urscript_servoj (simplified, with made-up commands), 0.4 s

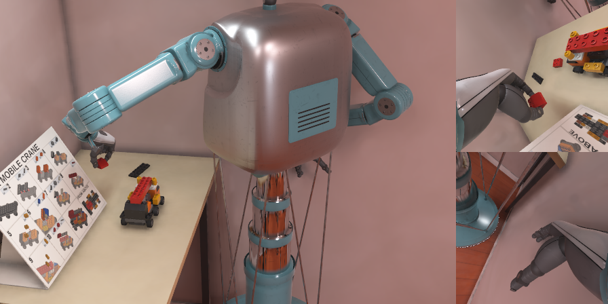R joints -50 14 -4 122 -2 -52 -10, 93 -275 -12, -28 -30 -91, 87 33 -38, 96, tips 15 -12 123, 21 106 124, 4 106 125. L joints -22 75 -4 103 -73 37 92, 353 409 137, 29 10 -95, -31 95 0, 14, tips 15 -26 124, 15 -67 125, 7 -44 64. Torso joints 436. Base. Camera -1194 1030 982, 72 -52 -45, -59 -81 -1
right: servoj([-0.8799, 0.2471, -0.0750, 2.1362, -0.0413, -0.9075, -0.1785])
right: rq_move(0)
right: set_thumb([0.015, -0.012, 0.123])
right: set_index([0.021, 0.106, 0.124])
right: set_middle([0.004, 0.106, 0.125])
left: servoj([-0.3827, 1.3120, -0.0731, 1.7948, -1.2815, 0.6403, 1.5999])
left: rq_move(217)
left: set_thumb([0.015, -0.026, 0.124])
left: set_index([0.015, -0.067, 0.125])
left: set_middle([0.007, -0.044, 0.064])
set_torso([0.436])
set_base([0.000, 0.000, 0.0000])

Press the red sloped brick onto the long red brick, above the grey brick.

left: servoj([-0.8273, 1.2527, 0.3322, 1.8570, -1.1571, 1.0675, 0.9296])
left: rq_move(255)
left: set_thumb([0.016, -0.043, 0.119])
left: set_index([0.017, -0.050, 0.120])
left: set_middle([0.007, -0.045, 0.063])
set_base([0.000, 0.000, -0.0001])
